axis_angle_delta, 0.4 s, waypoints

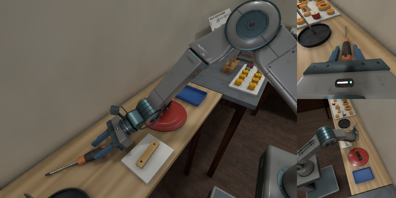R 667 240 38, 47 75 -46, 85 -52 1, 45. Base. Camera 340 392 507, 44 -64 -63, -83 -55 -2

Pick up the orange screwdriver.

position: 0.8 1.3 -1.8; rotation: -0.39 -0.52 -0.76 0.5
base: 0.0 0.0 -0.1
